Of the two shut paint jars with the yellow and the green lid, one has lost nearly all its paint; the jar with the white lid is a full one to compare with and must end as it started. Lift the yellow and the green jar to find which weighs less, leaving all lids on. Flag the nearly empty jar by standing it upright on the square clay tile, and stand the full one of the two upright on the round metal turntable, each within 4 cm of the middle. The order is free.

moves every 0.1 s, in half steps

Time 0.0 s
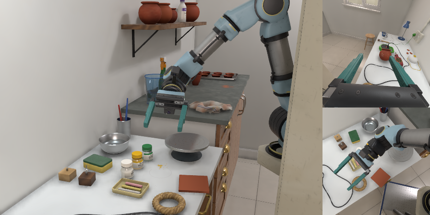C517 R501569440481534408402493518080e582490493

R500498500500500500482
R496500509502502500500
R490500525506506499500
R478500546510512498500
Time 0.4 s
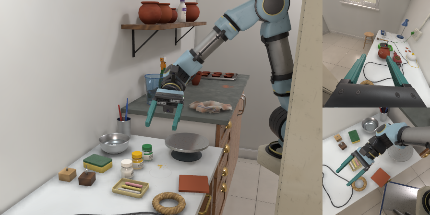C517 R499569444478537410402493521062e583489494

R469500567515518494500
R465502588519522491500
R469504602520526491500
R473506613522528489500
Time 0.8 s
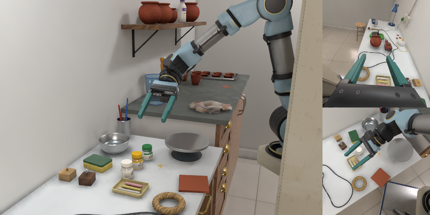C517 R493570464466551421407496537062e586489496

R480506614522528489500
R488508614522528487500
R494510614522528487500
R502516613521528485500
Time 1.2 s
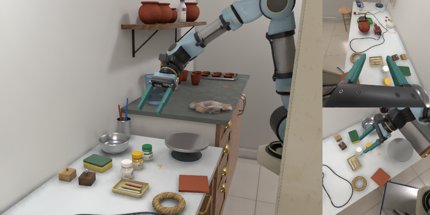C517 R491572489457566438417497555062e590488498

R508520613521528485500
R514526612519528483500
R520534608518528481500
R522544602518528481500
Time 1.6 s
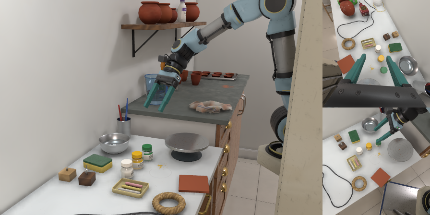C517 R494579513456579457430499571062e591488500

R523556597518528481500
R519574582516528480500
R513588565514528480500
R503592540510522483500
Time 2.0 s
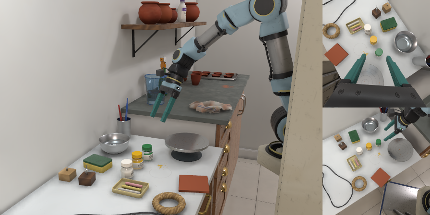C517 R498596529461588474446500584062e585489502

R494586520507516488500
R491570504505510495500
R491548498
R495524497502500500500
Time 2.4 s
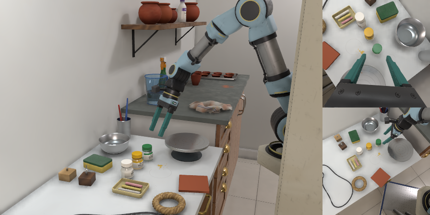C517 R496609531463591479451500587062e574493504

R498508499
hold
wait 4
R502496500
hold
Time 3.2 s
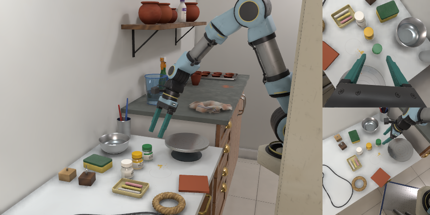C517 R496610530463591479450500587062e574493504

hold
R500502498
R495514497
R488530493
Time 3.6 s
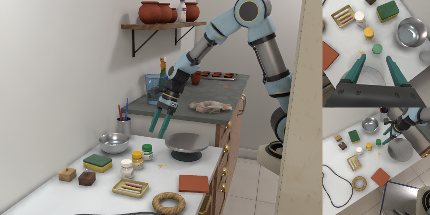C517 R495611530463591479450500587062e573494504

R479548489
R472562484
R472562484
R478554485
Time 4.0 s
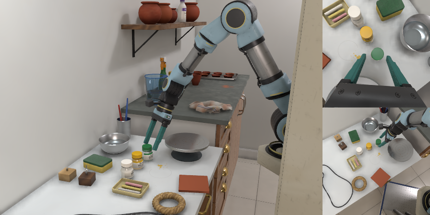C517 R489623527464591479450500587062e562499506

R483540490e464522502
R488530493
R493514496
hold
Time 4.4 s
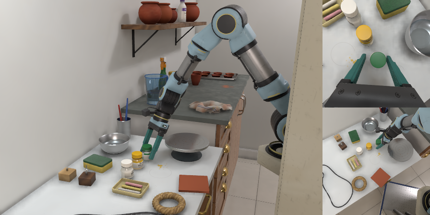C517 R487630525463591479450500587062e556503507

hold
hold
R502498500500500500493
hold
R500498500500500500493
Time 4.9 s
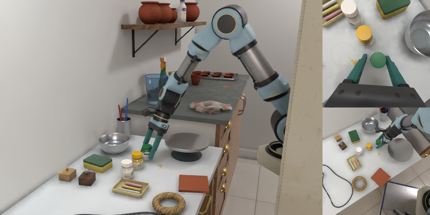C517 R487630525463591479450500587055e556502507

R500498500500500500493
R500500500500500500493
R502500500500500500493
R502500500500500500493
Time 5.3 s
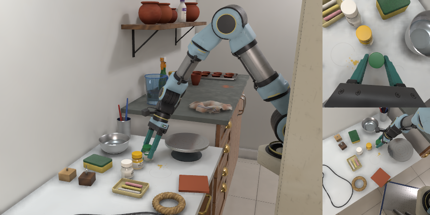C517 R486630525463591479450500587045e556502507

hold
R500492500500500500493
R500480500
R500464500
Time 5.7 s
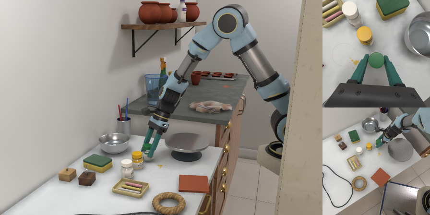C517 R486628525463591479450500587045e558502506

R500448500
R500436500
R500434500
R502444501
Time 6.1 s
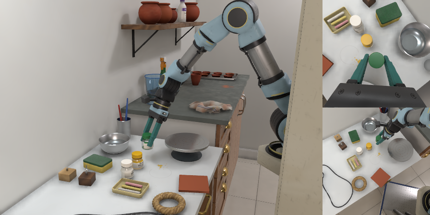C517 R486616525463591479450500587045e565497502

R502460500
R500476500
hold
hold
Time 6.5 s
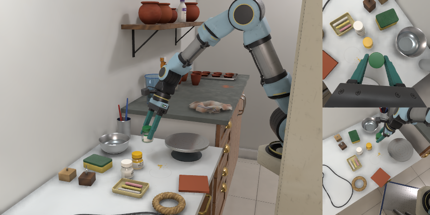C517 R486610525463591479450500587045e568495501

hold
hold
R512498489
R523498474500496500500
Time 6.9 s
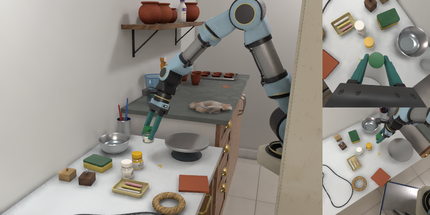C517 R488610524464591479450500587045e569495501

R537496456500490500500
R550498443500482500500
R557498435500472500500
R558498435500466498500
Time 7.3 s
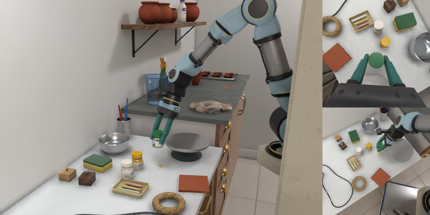C517 R499610511467591474437499577045e577491499

R554498440498464499500
R551498445498462500500
R549500447500462500500
R549500447500464498500
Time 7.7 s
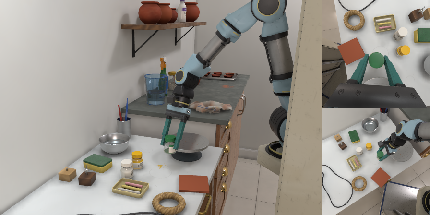C517 R509610499476591466418500557045e583489497

R550500443500464498500
R552502442500464500500
R557514437500464500500
R562528434500468500500
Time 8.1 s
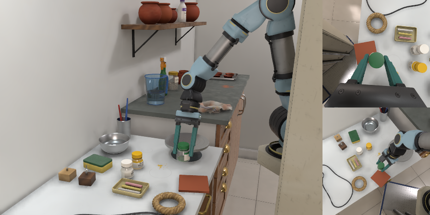C517 R521613485486591461406500533045e588488496

R554546442500478498500
R539560458498490499500
R521558476
R510546491500500500500
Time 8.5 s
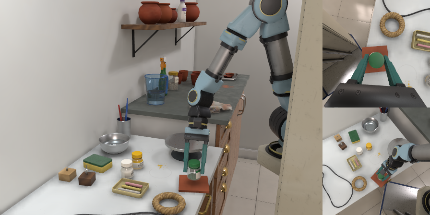C517 R528625477489591459403500526045e582490495

R504532499
R500520500
R500510500
hold
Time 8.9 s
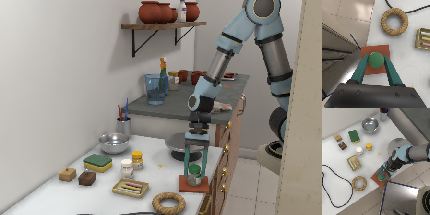C517 R528628477489591459403500526045e577491495

hold
R500504500500500500517
hold
hold
hold
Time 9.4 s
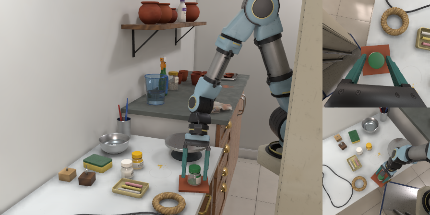C517 R528629477489591459403500526062e576492495

hold
hold
R501484506
R502468510
R504446516
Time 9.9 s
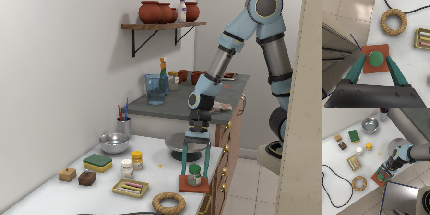C517 R529626478489591459403500526062e580490495

R499432523
R480430536500504500500
R460440549500510500500
R444464550500522500500
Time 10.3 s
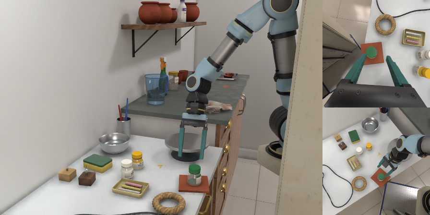C517 R524611486487591459404500530062e591487496

R439488545500532500500
R443498538500534500500
R447498535500536500500
R453500534500536500500
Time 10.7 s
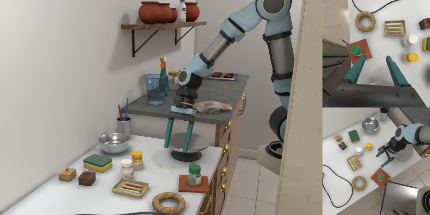C517 R512610495478591464415501552062e586489497

R454500531500536502500
R456500531500536502500
R454498533500536502500
R451498536500536500500
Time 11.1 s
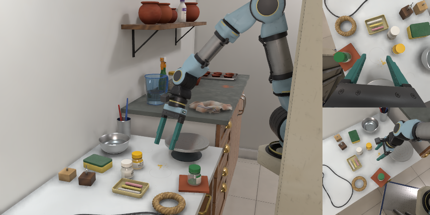C517 R502610502469590471432500573062e582490497

R447498537500536500500
R443498538500530502500
R446500540500524502500
R456500533500516500500
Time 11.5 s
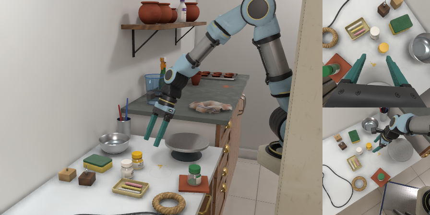C517 R490610510463590478450500587062e575492497

R472498521
R486498510502502501500
hold
hold
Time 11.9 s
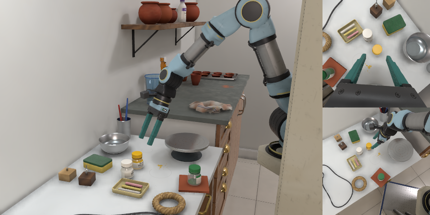C517 R486610513462591480453500588062e572493497

hold
R495512497
R488530495
R479552489
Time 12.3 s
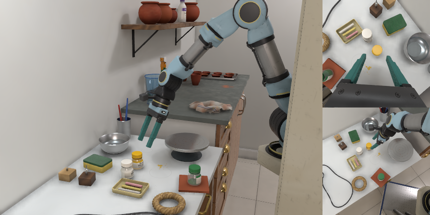C517 R485613513462590481453499588062e569495498

R474564484
R474566486
R477556489
R483542490
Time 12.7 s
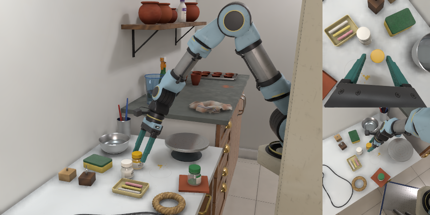C517 R479627510462591481453499588062e557501500

R488530493498500500500e473518500
R495514497e485510497
Re496502499
R500498500
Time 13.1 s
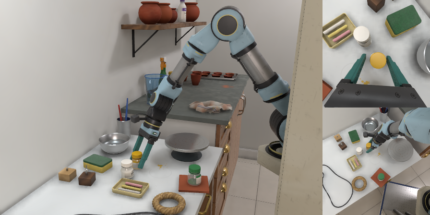C517 R477631509462590480453500588062e554503500

hold
R500500500500500500493
hold
R502498500500500500493
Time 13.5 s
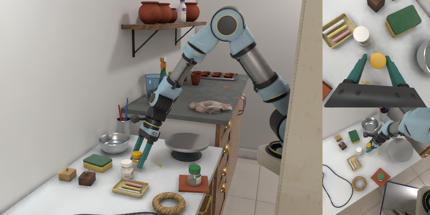C517 R477631509462590480453500588051e553504500

hold
R500498500500500500493
hold
R500498500500500500493
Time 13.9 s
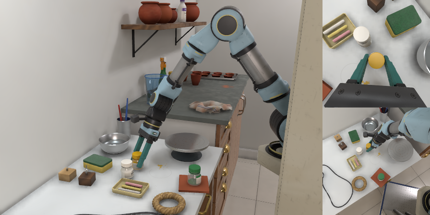C517 R477631509462590480453500588046e553504500

hold
R502496501500500500493
R502484501
R500468500
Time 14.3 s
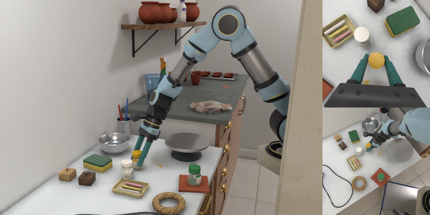C517 R477629509462590480453500588045e554503499

R500446498
R500430500
R500422500
R500426500
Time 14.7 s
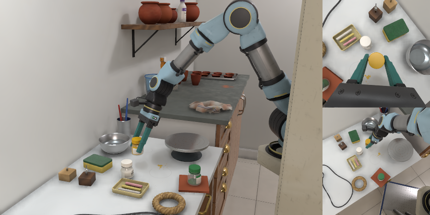C517 R477614509462590480453500588045e562498496

R500442500
R500460500
R502480500
hold
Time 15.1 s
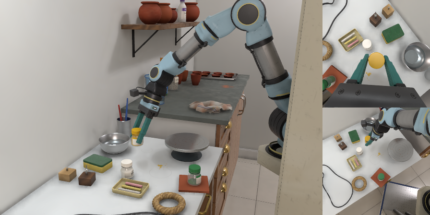C517 R478607509462590480453500588045e567495494

R500498500
hold
R502498501
R514500507
R526498516500502500500
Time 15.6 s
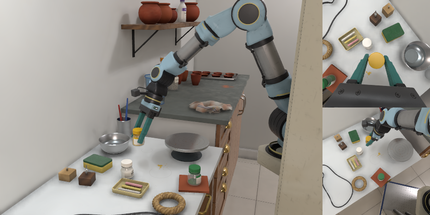C517 R479607510462590480453500588045e568495494

R545498526500504500500
R562498535500508500500
R576498544502514500500
R586498550502518500500
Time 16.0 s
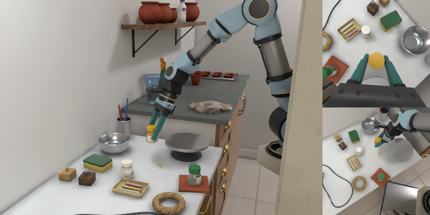C517 R493607517461590483461500592045e577491497

R589498553500520500500
R589498553500522500500
R591500552500520498500
R588504551500516498500
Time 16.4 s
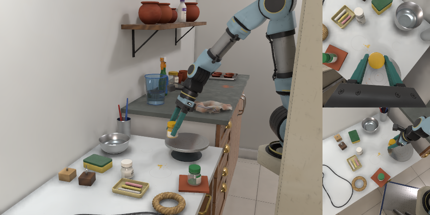C517 R513607529458590489475500597045e591487499

R581512547500510500500
R569520539502506500500
R548526528501502498500
R528528516
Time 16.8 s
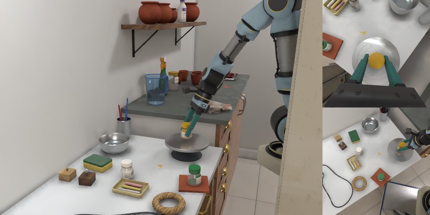C517 R526612536458590491479500598045e596487501

R514526505
R504518501
R500510500
hold
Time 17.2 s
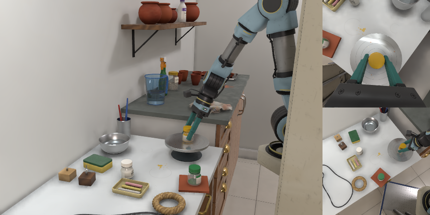C517 R527615536458590491478500598045e592487502

hold
R500502500500500500517
hold
hold
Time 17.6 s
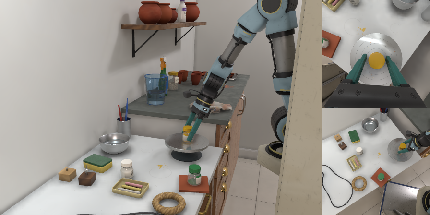C517 R527616536458590491478500598062e592488502

hold
R500496500
R500484500
R500468500
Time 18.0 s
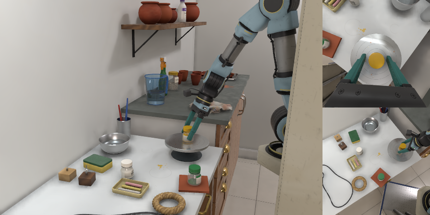C517 R527613536458590491478500598062e593487502

R500448500
R500430500500500500518
R500414500
R500406500
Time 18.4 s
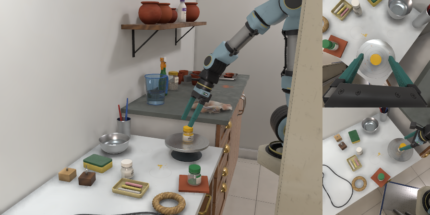C517 R527597536458590491478500598080e607485499

R500412500
R500426500
R500444500
R498464500
